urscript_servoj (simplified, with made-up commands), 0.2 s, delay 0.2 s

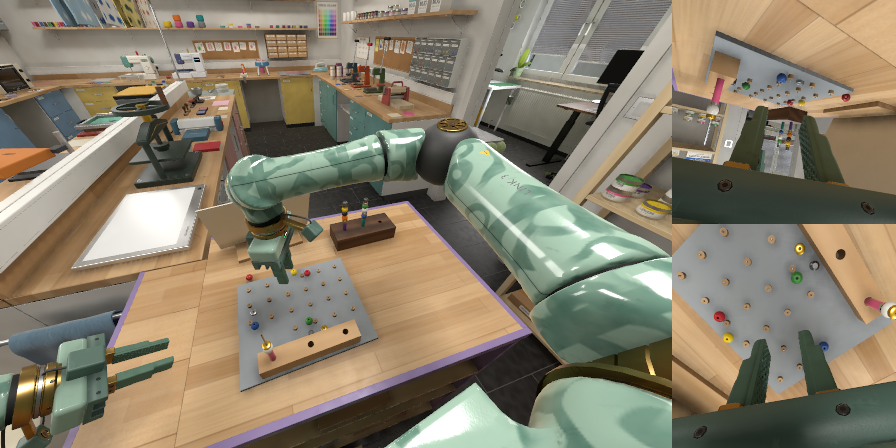R joints 102 20 -99 97 129 -104 49, 448 -64 168, -4 -6 -100, -86 51 1, 28. L joints 92 71 -118 118 -51 25 99, 407 181 112, 21 -80 -57, 97 26 0, 30. Torso joints 356. Base. Head -25 41. Camera 136 -36 552, 69 -32 -65, -43 -90 0
right: servoj([1.7802, 0.3515, -1.7339, 1.6923, 2.2504, -1.8147, 0.8578])
right: rq_move(190)
left: servoj([1.6140, 1.2412, -2.0509, 2.0650, -0.8959, 0.4412, 1.7322])
left: rq_move(184)
set_torso([0.356])
set_base([0.000, 0.000, 0.0000])
set_head([-0.4396, 0.7084])

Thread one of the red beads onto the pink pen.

right: servoj([1.6067, 0.4470, -1.6600, 1.5122, 2.0580, -1.7656, 0.4606])
set_base([0.000, 0.000, -0.0002])
